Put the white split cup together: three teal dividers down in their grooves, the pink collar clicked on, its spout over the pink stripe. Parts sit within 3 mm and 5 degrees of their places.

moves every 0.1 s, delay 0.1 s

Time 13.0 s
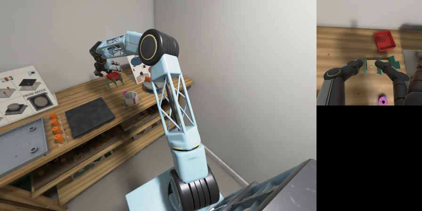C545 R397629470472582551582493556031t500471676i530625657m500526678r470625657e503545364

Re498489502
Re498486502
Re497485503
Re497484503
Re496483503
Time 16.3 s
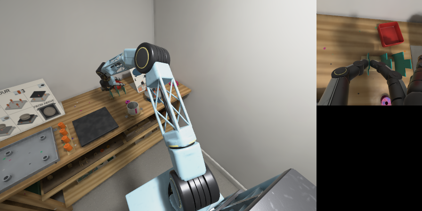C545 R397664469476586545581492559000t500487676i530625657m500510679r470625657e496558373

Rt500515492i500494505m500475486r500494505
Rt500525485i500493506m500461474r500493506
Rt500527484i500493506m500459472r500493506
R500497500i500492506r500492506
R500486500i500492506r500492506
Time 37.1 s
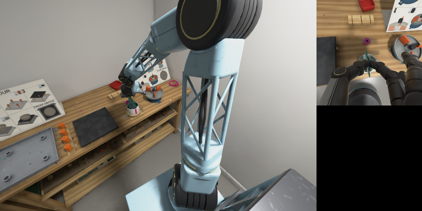C545 R454642419482586548588493547000t500487674i530595676m500507677r470601674e530513319

hold
R501503500499501498500
R501505501499501497500
R501506502499501498500
R501506501
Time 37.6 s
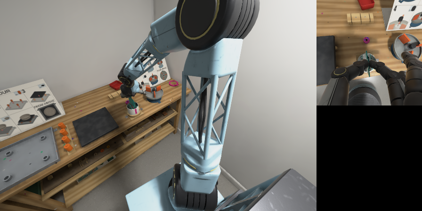C545 R454643419484587546588492546000t500487674i530595676m500507677r470601674e529513321

R500505500
R499506500
R500506500
R501504500
hold
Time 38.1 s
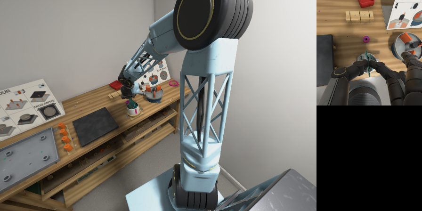C545 R454646420485587546588491546000t500487674i530595676m500507677r470601674e529514323

hold
R500508500
R500516500
R499524500
R499524500
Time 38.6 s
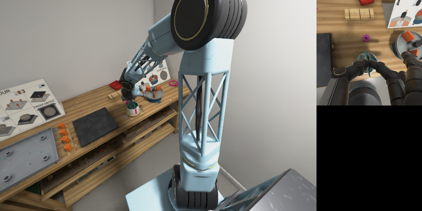C545 R454649420485587546588491546000t500487674i530595676m500507677r470601674e527515325

R500522499
R500517500
R500509499
hold
hold
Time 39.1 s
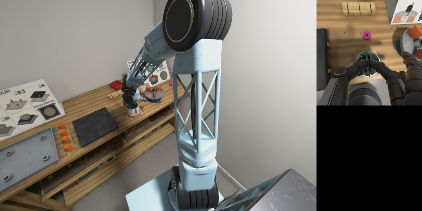C545 R454659420485587546588491546000t500488674i530595676m500507677r470601674e523517330

R500500500
hold
hold
R500500500t500520490m500470483
R500501500t500507497m500489495
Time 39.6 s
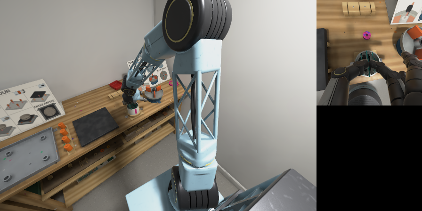C545 R454659420485587546588491546000t500487674i530595676m500507677r470601674e523517330

Rt500499500m500499500
R500501500m500501500
R500500500t500499500
R500498500t500499500m500500499
R500492500t500496500m500501499
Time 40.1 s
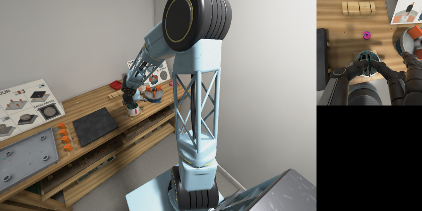C545 R454659420485587546588491546000t500486674i530595676m500510678r470601674e523517330

R500484501t500491500i500510495m500508499r500508495
R503474503t500485500i500517491m500515500r500514491
R505469506t500486501i500517490m500516501r500514491
R508473509t500487501i500516489m500514501r500514490
R508482511t500488501i500512491m500512501r500511491e508497495
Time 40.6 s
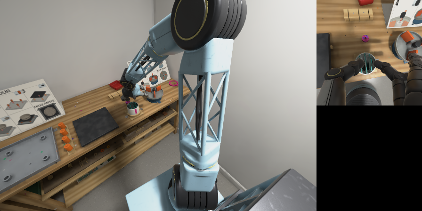C545 R455648421485587546589491546028t500472675i530611668m500524677r470614666e528515326

R506491508t500488501i500511491m500511501r500508493e504499498
Rt500487500i500507494m500511500r500505496e501500499
Rt500492500m500508500r500505496
Rt500496500i500502498
hold
